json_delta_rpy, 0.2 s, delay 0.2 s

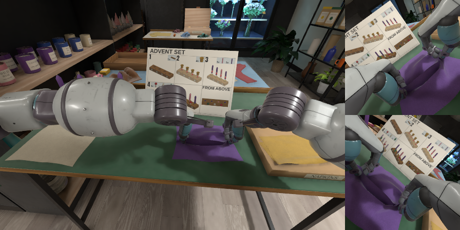R 692 -190 19, 2 0 -100, 98 18 2, 1, tips 22 49 150, 30 69 152, 6 73 153. L 683 -9 19, 1 0 -100, -98 17 -1, 2, tips 23 -49 151, 30 -70 153, 6 -73 153. Base. Head 4 37. Camera 263 6 446, 80 6 -60, 7 -100 0

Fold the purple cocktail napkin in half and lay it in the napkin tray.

{"right": {"position": {"x": 0.6, "y": 0.2, "z": -0.3}, "grip": 0.07, "thumb": {"thumb_x": -0.1, "thumb_y": -2.1, "thumb_z": 0.9}, "index": {"index_x": 0.0, "index_y": 1.0, "index_z": 0.5}, "middle": {"middle_x": 0.0, "middle_y": 1.1, "middle_z": 0.8}}, "left": {"grip": 0.06, "thumb": {"thumb_x": 0.0, "thumb_y": 1.2, "thumb_z": 0.4}, "index": {"index_x": 0.0, "index_y": -1.2, "index_z": 0.4}}}
